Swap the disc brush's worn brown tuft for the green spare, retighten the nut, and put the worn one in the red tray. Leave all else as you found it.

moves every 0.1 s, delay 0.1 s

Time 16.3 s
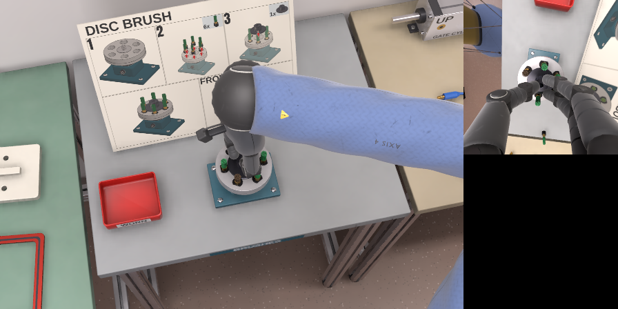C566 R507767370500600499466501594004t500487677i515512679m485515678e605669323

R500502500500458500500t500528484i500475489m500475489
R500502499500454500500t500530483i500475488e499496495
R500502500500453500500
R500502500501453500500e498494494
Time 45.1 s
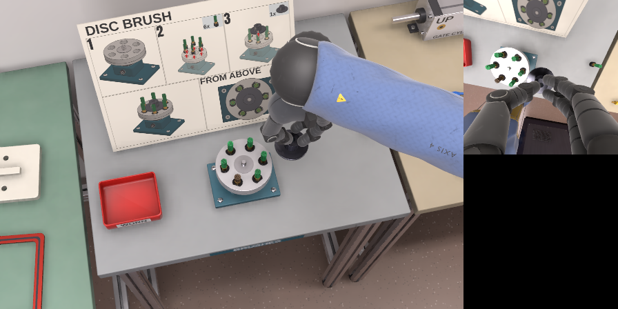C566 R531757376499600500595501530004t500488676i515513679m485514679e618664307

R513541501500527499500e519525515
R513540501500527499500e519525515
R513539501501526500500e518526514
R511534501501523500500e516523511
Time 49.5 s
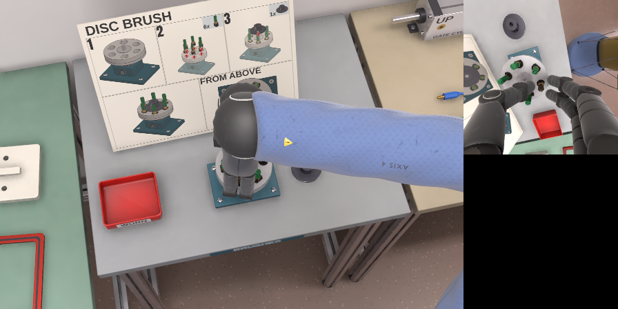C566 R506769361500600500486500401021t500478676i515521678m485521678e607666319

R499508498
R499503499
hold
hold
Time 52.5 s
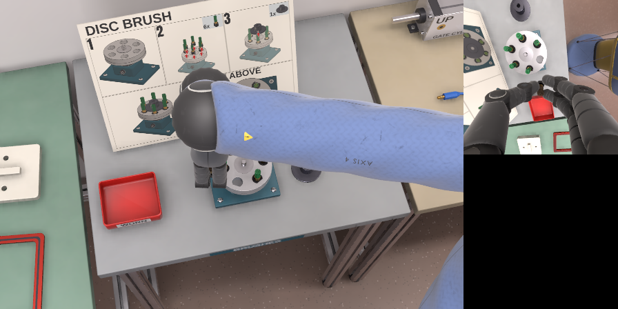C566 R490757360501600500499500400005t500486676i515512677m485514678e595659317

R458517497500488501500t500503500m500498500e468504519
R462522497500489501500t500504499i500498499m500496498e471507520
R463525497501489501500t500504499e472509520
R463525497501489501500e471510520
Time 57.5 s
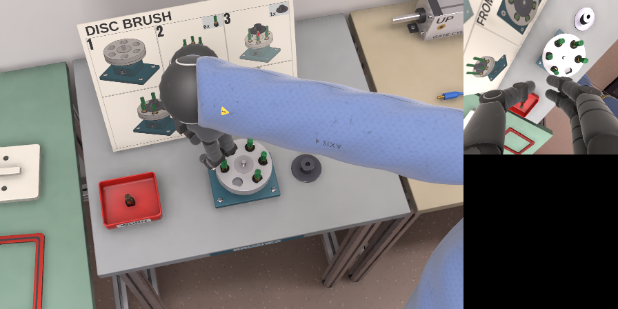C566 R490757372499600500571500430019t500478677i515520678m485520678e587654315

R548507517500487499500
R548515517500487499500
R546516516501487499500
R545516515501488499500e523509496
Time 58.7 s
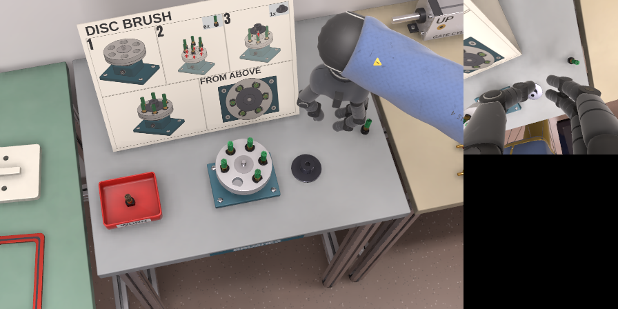C566 R553774395499600499598501481019t500478677i515520678m485520678e625673312

R543514515501488499500e523523504
R535512511501491499500e521523506
R524509508501494499500e512514503
R511503503
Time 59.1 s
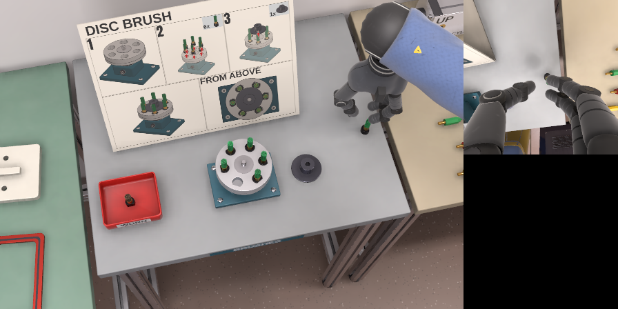C566 R572781402499600499600501498019t500478677i515520678m485520678e634681312

R502498500500499499500
hold
hold
R499506498
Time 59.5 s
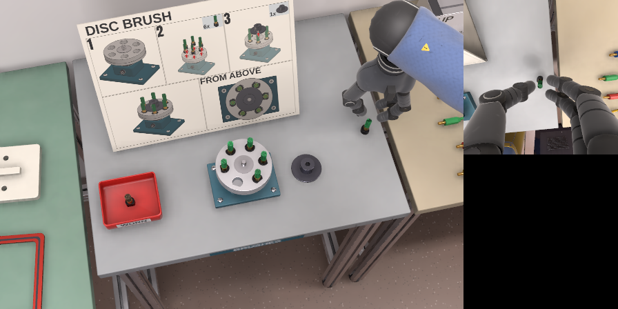C566 R575782403500600499600500501019t500478677i515520678m485520678e635681312

R498514497
R498517498
R499516498
R499513498
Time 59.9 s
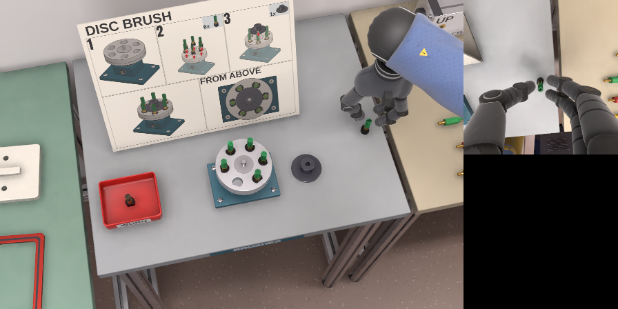C566 R574787403500600499600500501019t500478677i515520678m485520678e636684314

R499509499
hold
R499500499
hold
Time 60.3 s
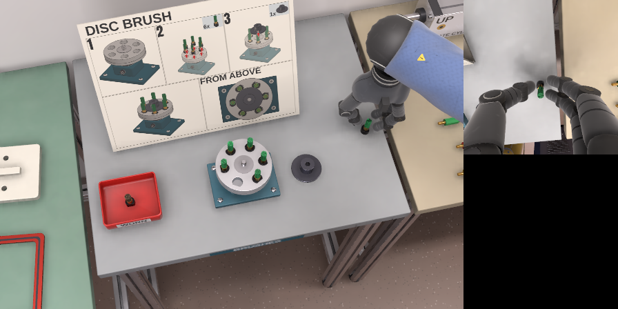C566 R574792403500600499600500501019t500478677i515520678m485520678e637686315

hold
Rt500504500i500497501m500495500
Rt500505500i500496501
Rt500505500i500495500m500495500
Rt500501500i500498500m500499500
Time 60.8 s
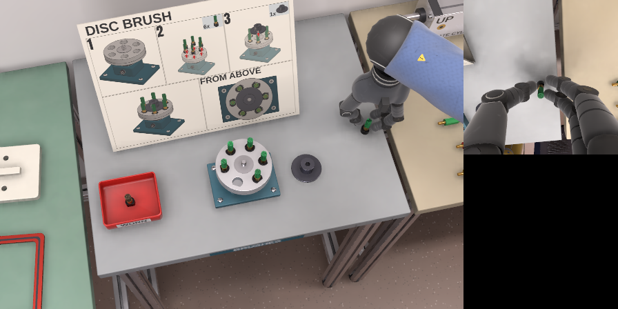C566 R574792403500600500600500501012t500482677i515517679m485516678e637686315

Rt500504499i500496499m500496499
Rt500502500i500497500m500498500
Rt500502499i500498499m500498499
Rt500504499i500497499m500496499
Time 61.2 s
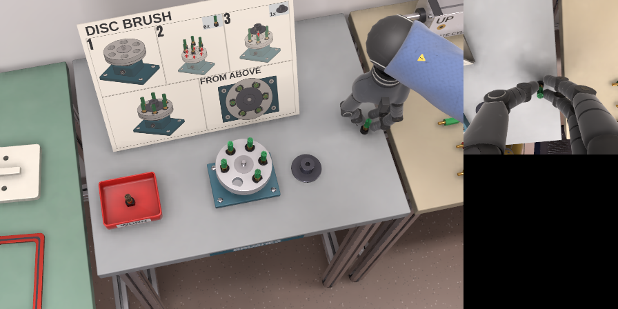C566 R574792403500600500600500501006t500485676i515513678m485514678e637686315

R499497499
R499492499
R499485499t500503499i500498500m500495499
R499478499m500496499
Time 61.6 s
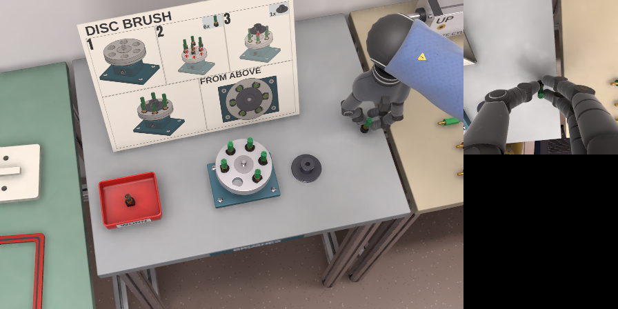C566 R574790403500600499600500501003t500487676i515511677m485514678e637686315

R499474499t500502500e494489494
R499477498t500501500i500501500m500497499
R499482498
R499490499t500500499m500498499
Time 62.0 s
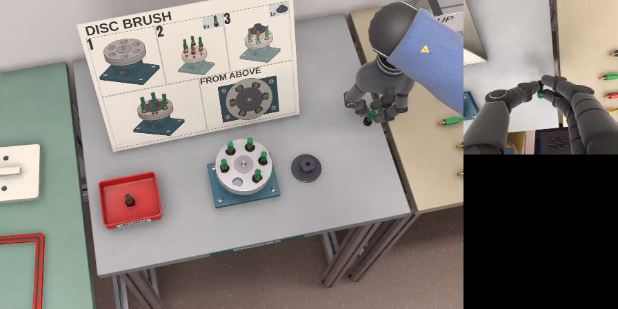C566 R574781402500600500600500501003t500486676i515510677m485513678e635682312

Ri500502501
hold
Rt500501500i500501500
R498497498t500503500i500499500m500497499
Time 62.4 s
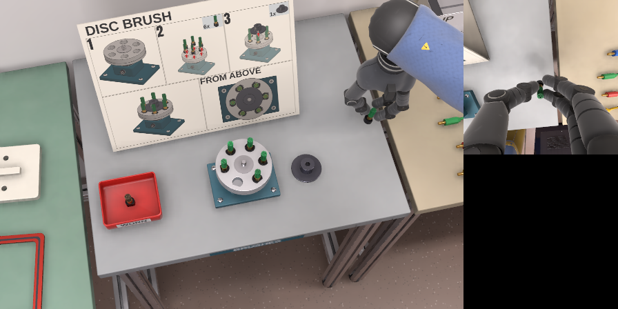C566 R574779403500600500600500501005t500485676i515512678m485513678e634681311

R491493494500506499500t500503499i500498499
R481488488500513499500
R470481481500520499500t500502499i500499500
R461476475499525500500t500501500e489489500
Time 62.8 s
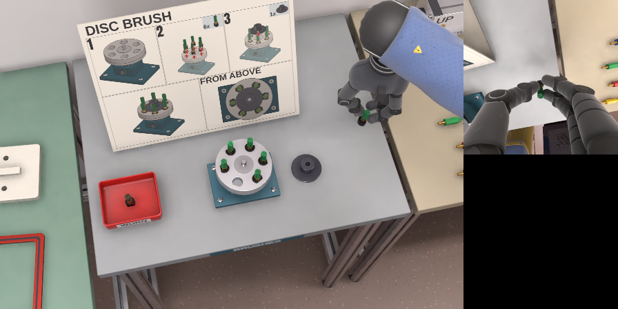C566 R569776399501600500599499488003t500486676i515511677m485513678e633679311

R457473473499528500500i500501500m500498499e486487500
R456473472499529500500t500501500i500501500e485488501
R456473472498530500500t500501500e484488501
R456474472498530500500e479479494
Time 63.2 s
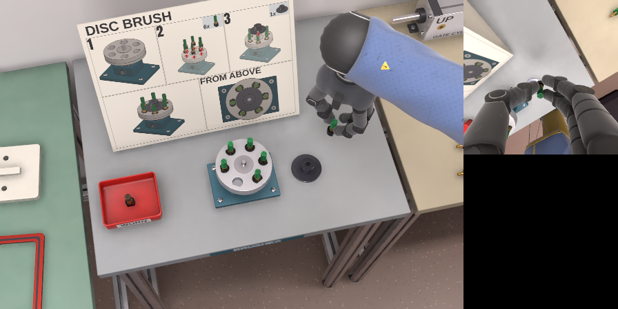C566 R550765388501600499585498447004t500486677i515511677m485513678e627673311

R454476472498530501500e478478492
R453480470499530501500e484488499
R453487470499530501500e488497506
R452493470498530501500e489500510
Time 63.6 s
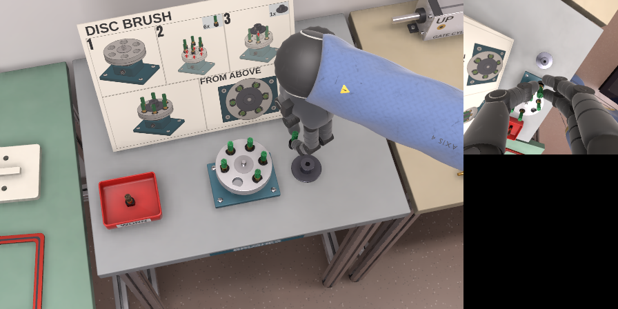C566 R530756375500600498553498415004t500486677i515511677m485513678e618665308

R451497469498530502500e489502513
R453500470499529502500e490504515
R465511477499527502500e497510517
R479522485498524502500m500499500
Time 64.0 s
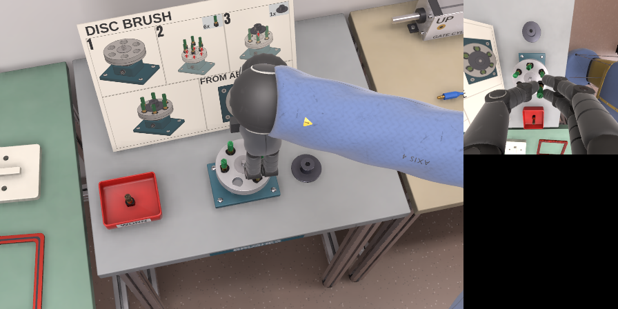C566 R510756363498600498511498401004t500486677i515511677m485513678e611664313

R491524493498519502500
R497521498499513502500
R499511498500507501500i500501500
R499502498
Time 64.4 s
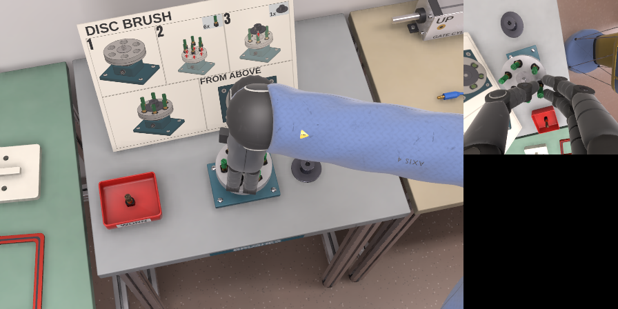C566 R507766361495600497485496401005t500486677i515511677m485514679e612670320

hold
R499499499
hold
R499501500500499500500
R499503500501498499500
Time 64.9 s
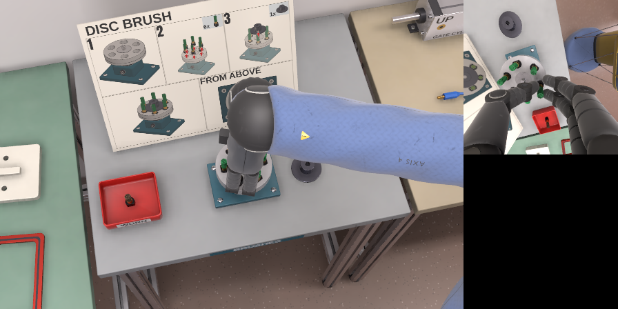C566 R507766360495600497485496401005t500486677i515512677m485514679e613671320

R499504500
R499503499501500500500
R499503498
R499502498
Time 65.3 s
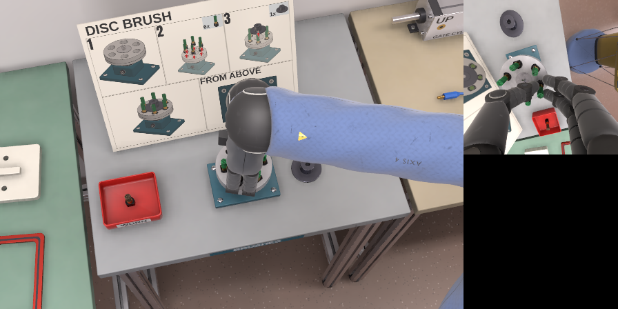C566 R507768361496600498486497401005t500486677i515512677m485514679e613671321

R499502499
R499503499
R499503499
R499503499
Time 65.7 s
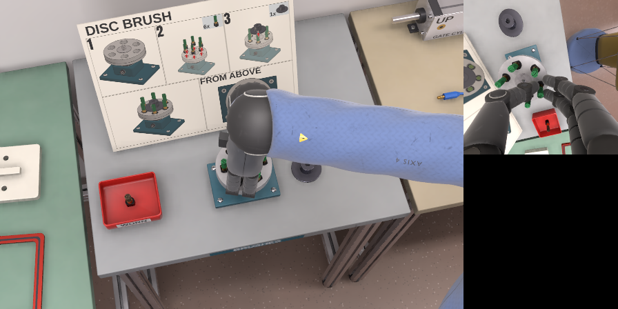C566 R507770361496600498486497401005t500486677i515512677m485514679e613672322

R500503499
R500503499
R499502499e501501499
R499501498
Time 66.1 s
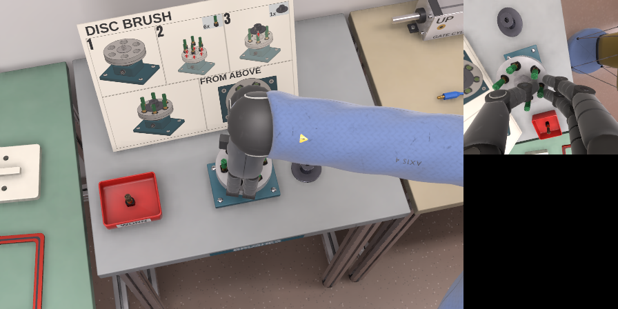C566 R507772361495600498486497401005t500486677i515512677m485514679e613673323

hold
hold
hold
Rt500500499m500499500
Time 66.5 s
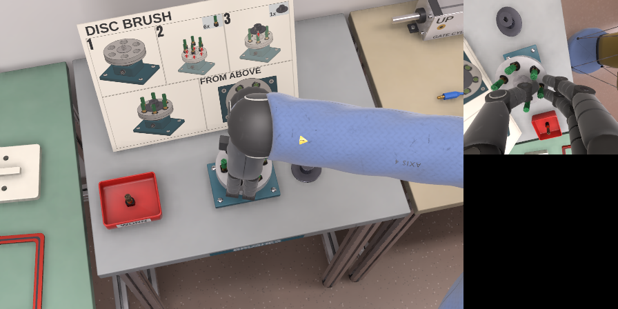C566 R507772361495600498486497401005t500486677i515512677m485514679e613673322

Rt500499500m500499500
Rt500498500i500502500m500502500
Rt500497500i500503500m500503500
Rt500496500i500505500m500505500
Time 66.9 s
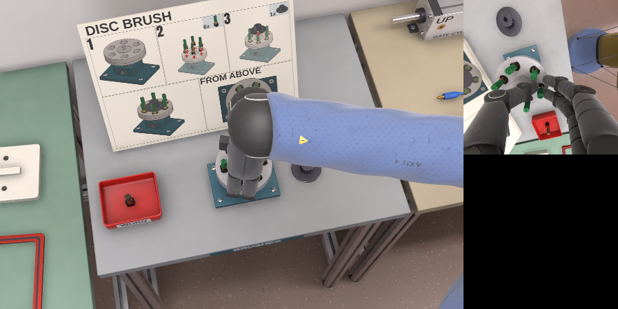C566 R507773361495600498486497401007t500484677i515513677m485515679e613673322

Rt500494500i500506500m500506500
R499498499
hold
Rm500500499
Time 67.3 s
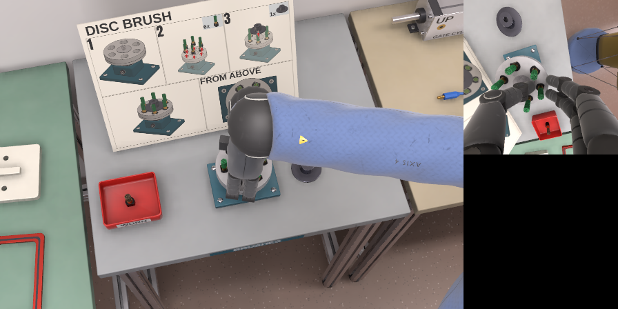C566 R507772361495600498486497401019t500478677i515519677m485521679e613673322

hold
Ri500501501
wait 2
R499490499
R500480499500498499500
R504471501501492499500
R509467504501485499500e499485483
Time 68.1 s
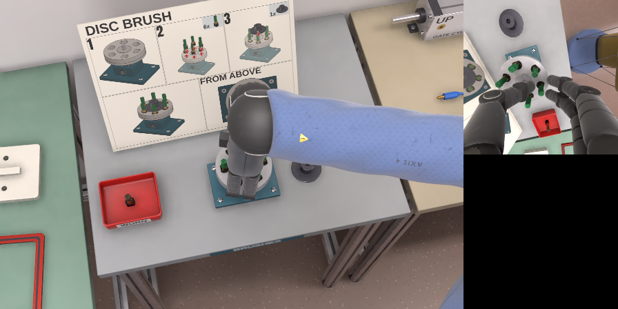C566 R507768361496600498487497401020t500478677i515521678m485520678e612671320

R519471509500477499500e503486481
R527478513500470499500e506490482
R531493515501468499500e510498488
R530511515501468499500e513505495
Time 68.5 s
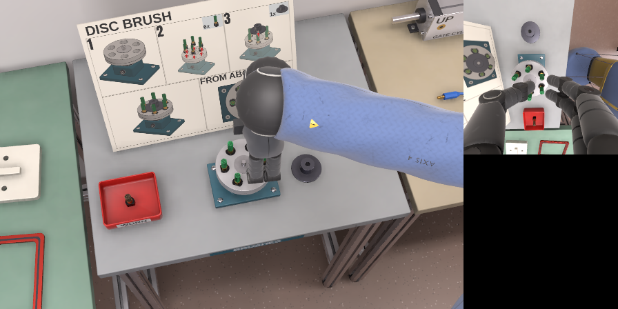C566 R515756365497600497521498402020t500478677i515521678m485520678e614665312

R528524513501469499500e513510501
R524528511501471499500e514512504
R521529509502472499500e513513505
R521530509502473499500e514513504
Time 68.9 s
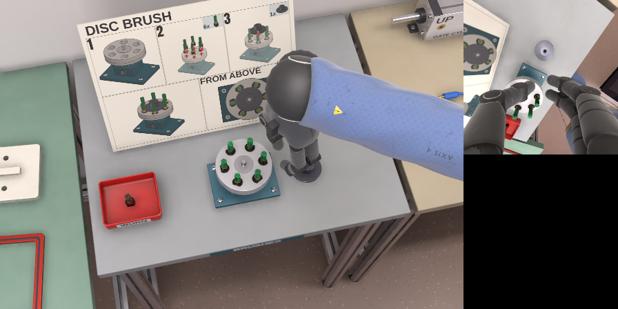C566 R528765371499600497563498422020t500478677i515521678m485520678e620669311

R521530509501473500500e514514504
R520529509501474500500
R517523507502478500500
R512516505502484500500
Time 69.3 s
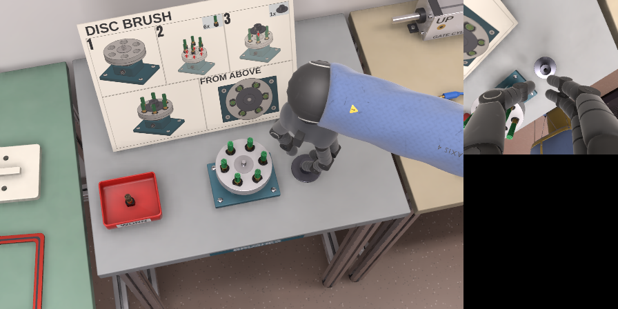C566 R537779376500600498589499454020t500478677i515521678m485520678e625674313

R507508502501491500500
R502502500
hold
hold
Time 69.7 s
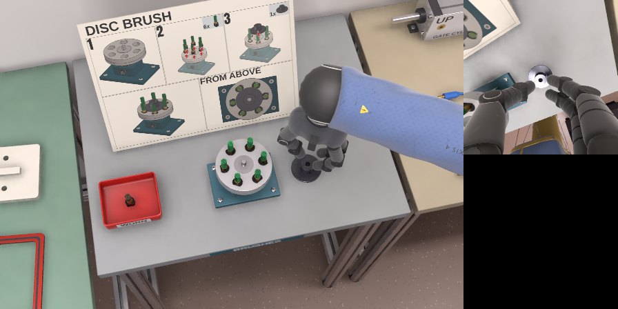C566 R541784378500600499595500469020t500478677i515521678m485520678e628677314

R499508499
R498517499
R499517499
R499511499e502505504
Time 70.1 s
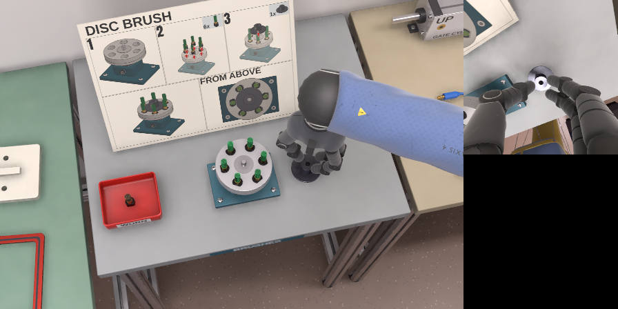C566 R541789378500600499595500469020t500478677i515521678m485520678e628679316

R499504498
R499500498
hold
hold
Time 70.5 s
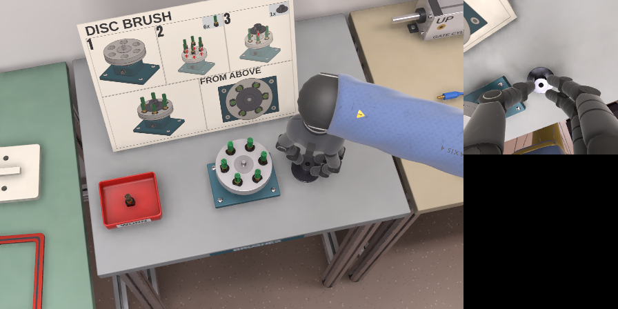C566 R541791378500600500595500469020t500478677i515521678m485520678e628679317

Rt500504500i500495500m500497500
Rt500505500i500494500m500496500
Rt500505500i500494499m500496500
Rt500499500i500494500m500496501
Ri500494500m500496501
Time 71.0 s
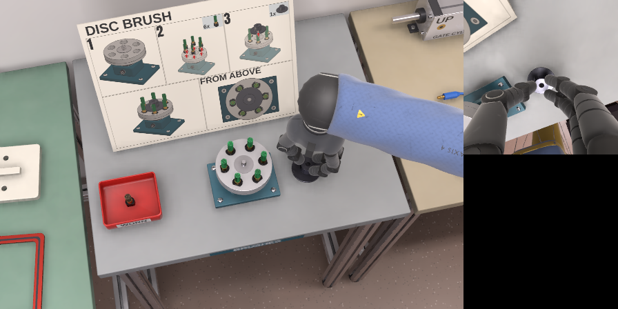C566 R541791378500600500595500469013t500481677i515516678m485517678e629680317

Ri500499500m500495500
Rm500494499
Ri500501499m500497499
Rt500506498i500494498m500495498
R499495499
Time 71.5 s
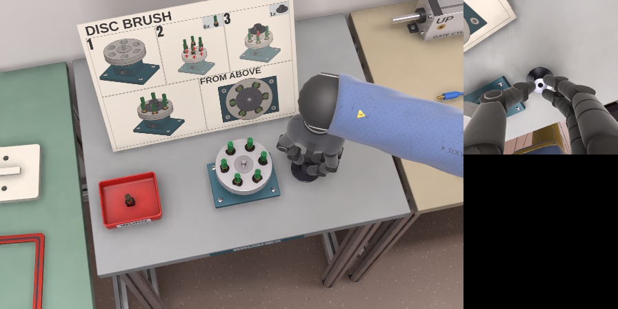C566 R541791378500600500595500469012t500479677i515514678m485513679e629679316

R499491499t500506498m500495498
R499484499t500504498i500495498m500496498
R499479499t500504499i500496499m500496499
R499479499t500504499i500496499
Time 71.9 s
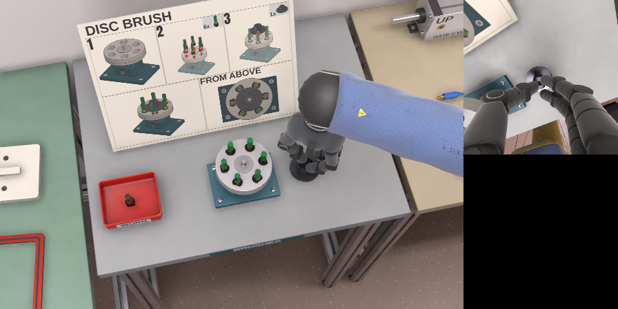C566 R541788378500600500595500469000t500485675i515508677m485509677e628678315

R499484499t500500503i500500502m500499502
R499491499t500499503
Rt500501502
Rt500505500
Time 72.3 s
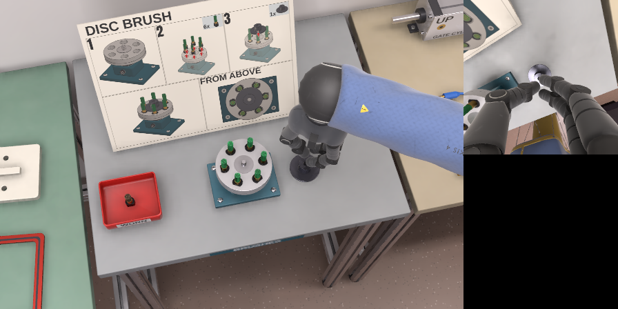C566 R541781378500600500595500469000t500487676i515506678m485507678e628676313

Rt500508497i500494498m500494498
Rt500517491i500486493m500486493
Rt500521488i500483491m500483491
Rt500518491i500486493m500486493
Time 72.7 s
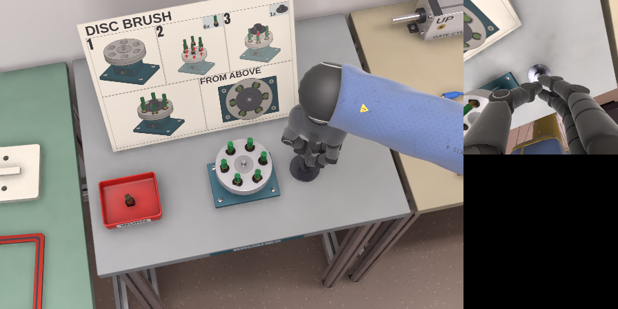C566 R541781378500600500595500469000t500493675i515504677m485504677e628676313

R499499499t500515492i500489494m500489494
R498501499t500503497i500500498m500500498
R498503499t500489501i500513501m500513501
R498504499t500483502i500517502m500517502
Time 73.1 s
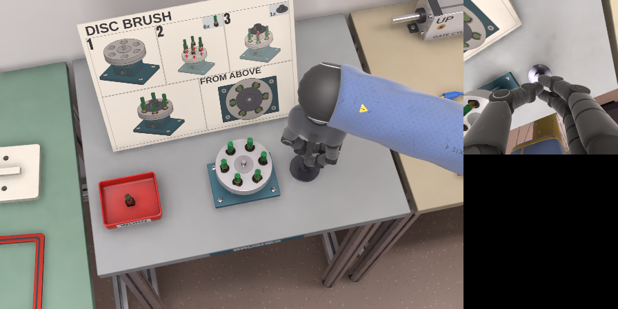C566 R541782378500600500595500469000t500493674i515505676m485505676e628676313

R498503499t500485503
R498503499
R498502498
hold
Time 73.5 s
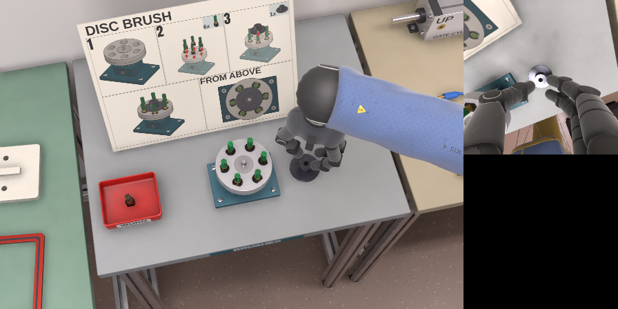C566 R540784378500600500595500469020t500478676i515520678m485520678e628677315

Rt500501500i500499500m500499500
Ri500499500m500499500
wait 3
R498498500
hold
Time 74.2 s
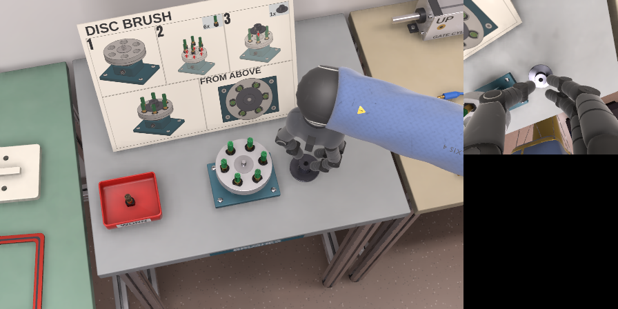C566 R540784378500600500595500469019t500479676i515520678m485520678e628677315

hold
hold
R500508499
R500517499
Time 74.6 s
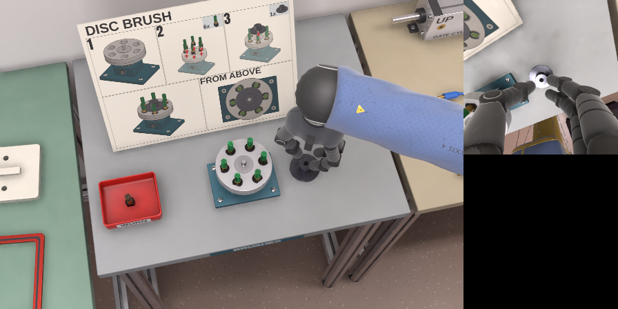C566 R540785378500600500595500469019t500479676i515520678m485520678e627677315

R500517499
R500511499
R499504498
hold
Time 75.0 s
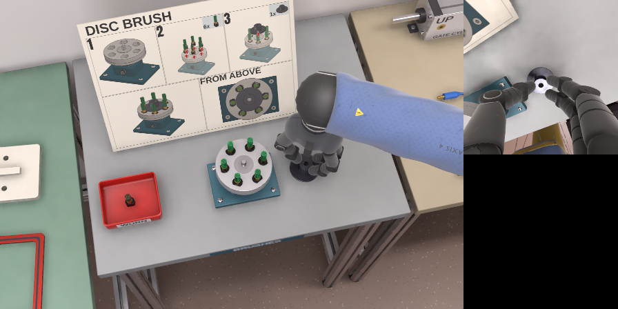C566 R540792378500600499595500469019t500479676i515520678m485520678e628681318

R499499499
hold
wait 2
Ri500495500m500494500
hold
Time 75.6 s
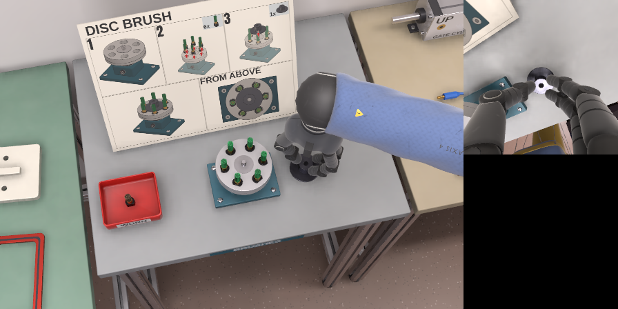C566 R540792378500600500595500469019t500479676i515520678m485520678e629681318

Ri500495500m500494500
Ri500494500m500499499
Ri500494500m500500499
Ri500494499
Ri500492499
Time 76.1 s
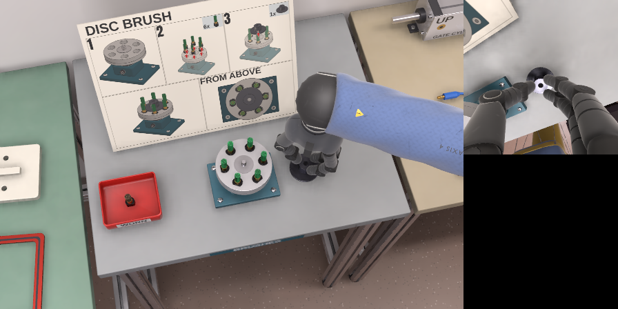C566 R540792378500600500595500469014t500478677i515514679m485516678e629681318

Rt500505498i500494497m500496498
R499497499m500496499
R499493499e500497497
R499487498t500504499i500496498m500497499
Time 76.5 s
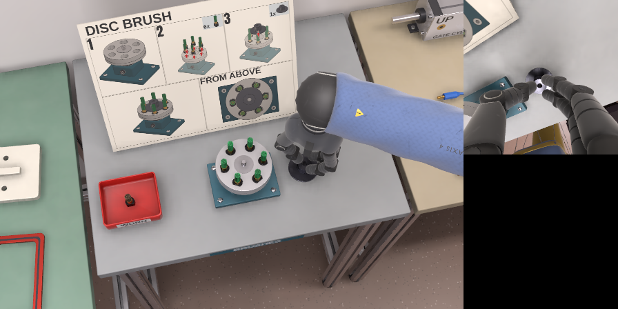C566 R540791378500600500595500469007t500482675i515510677m485513677e628681318

R499481498
R499480499t500503499i500498499m500497499
R499481500t500499502i500501502m500500502
R499487499t500500502i500500502m500499502
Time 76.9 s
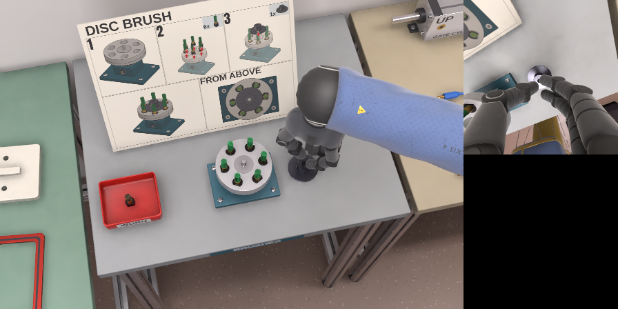C566 R540784378500600500595500469001t500485674i515506676m485510676e628678315

Rt500501502m500498502
Rt500504500m500496500
Rt500505500
Rt500505500
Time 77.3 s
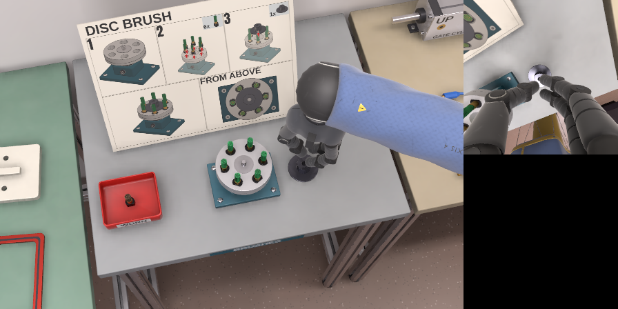C566 R540782378500600500595500469000t500487676i515507678m485508678e628676314

Rt500504500
Rt500502499i500497499m500497499
R499502499t500498499i500501499m500500499
R498505498t500492500i500508500m500508500
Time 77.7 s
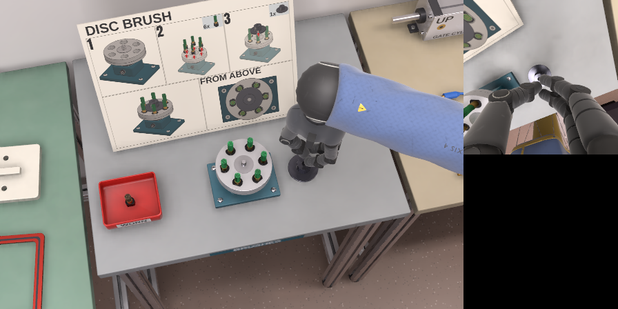C566 R540782378500600500595500469000t500491676i515506678m485506678e627676314

R498507498t500489501i500514501m500513501
R498507498t500491501m500512501
R497506499
R497504499t500498500
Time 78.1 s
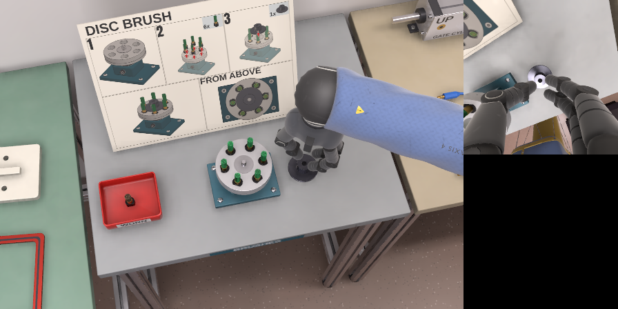C566 R540786378500600500595500468016t500480677i515518678m485518678e628678316

R498502499
hold
hold
hold
R500504499
